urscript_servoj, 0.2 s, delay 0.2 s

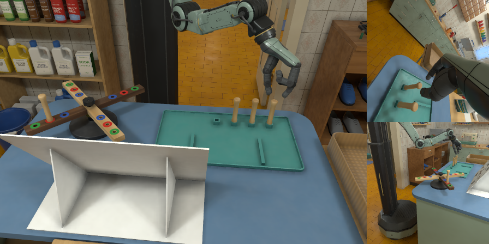R joints -20 26 89 8 -75 -40, 698 253 998, 25 -18 -95, 58 82 -1, 16, tips 20 31 149, 20 81 150, 8 52 89, -13 48 80. Torso joints 751. Camera 1379 -249 1480, -76 21 -61, 27 96 0
servoj([-0.3475, 0.4513, 1.5458, 0.1465, -1.3101, -0.7005])
rq_move(219)
set_thumb([0.020, 0.031, 0.149])
set_index([0.020, 0.081, 0.150])
set_middle([0.008, 0.052, 0.089])
set_ring([-0.013, 0.048, 0.080])
set_torso([0.751])

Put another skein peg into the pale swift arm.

servoj([-0.3433, 0.4311, 1.4963, 0.1537, -1.2402, -0.7149])
set_middle([0.008, 0.053, 0.089])
